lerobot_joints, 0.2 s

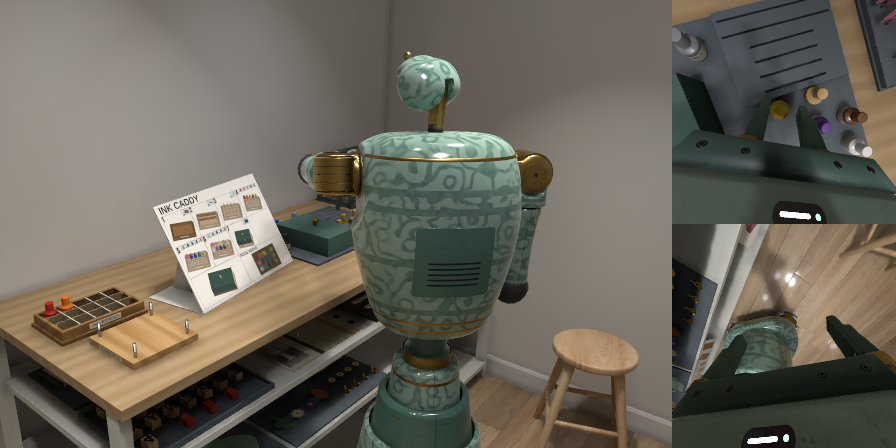R joints 1 -1 -4 101 38 -118 43, 351 -216 691, 0 0 -100, 0 -100 0, 110. L joints 85 10 -85 51 77 -82 -96, 703 128 933, 47 12 -88, 25 -97 0, 36. Torso joints 334. Base. Camera -1351 418 1573, 94 -12 -32, -12 -99 2
{"right_j1.pos": 1.4, "right_j2.pos": -1.2, "right_j3.pos": -3.6, "right_j4.pos": 101.2, "right_j5.pos": 38.1, "right_j6.pos": -117.9, "right_j7.pos": 43.1, "right_grip.pos": 100, "left_j1.pos": 84.8, "left_j2.pos": 10.2, "left_j3.pos": -85.3, "left_j4.pos": 50.9, "left_j5.pos": 77.2, "left_j6.pos": -81.5, "left_j7.pos": -95.6, "left_grip.pos": 33, "t1.pos": 333.8, "forward.pos": 0.0, "left.pos": 0.0, "turn_left.pos": 0.0}

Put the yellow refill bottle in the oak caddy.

{"right_j1.pos": 1.4, "right_j2.pos": -1.2, "right_j3.pos": -3.6, "right_j4.pos": 101.2, "right_j5.pos": 38.1, "right_j6.pos": -117.9, "right_j7.pos": 43.1, "right_grip.pos": 100, "left_j1.pos": 84.8, "left_j2.pos": 10.4, "left_j3.pos": -85.2, "left_j4.pos": 51.2, "left_j5.pos": 77.3, "left_j6.pos": -81.6, "left_j7.pos": -95.5, "left_grip.pos": 33, "t1.pos": 333.8, "forward.pos": 0.0, "left.pos": 0.0, "turn_left.pos": 0.0}
